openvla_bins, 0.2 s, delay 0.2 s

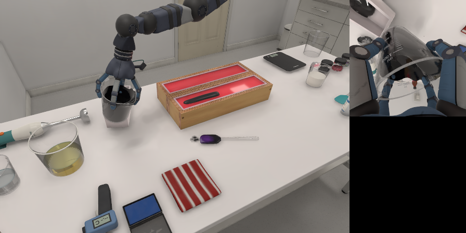R -209 -68 830, -24 85 47, 1 49 -87, 120, tips 0 -72 146, 62 -1 146, 0 64 146, -59 1 147. Base. Camera 704, -1 -76 -65

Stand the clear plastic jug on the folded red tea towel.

155 146 109 116 145 128 179 128 128 128 128 128 128 128 128 128 128 128 128 128 128 128
